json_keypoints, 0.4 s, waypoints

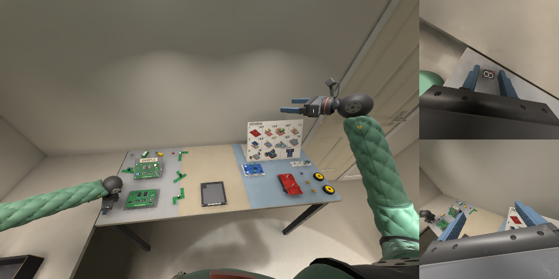R 675 -432 533, 74 58 -34, 61 -79 -1, 110. L 532 542 24, -16 51 -85, 95 30 0, 42. Base. Camera 143 -9 841, 74 -8 -67, -11 -99 0
{"right": {"points": [585.9, -501.3, 573.8, 634.8, -380.5, 533.2, 714.5, -483.2, 531.9]}, "left": {"points": [550.9, 481.0, 125.1, 561.0, 551.1, 23.5, 502.1, 532.6, 23.6]}, "base": [0.0, 0.0, 0.000]}

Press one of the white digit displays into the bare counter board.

{"right": {"points": [585.9, -501.7, 573.6, 634.8, -380.8, 533.2, 714.5, -483.5, 531.7]}, "left": {"points": [550.9, 481.4, 122.5, 561.1, 551.5, 20.8, 502.2, 533.0, 20.9]}, "base": [0.0, 0.1, 0.000]}
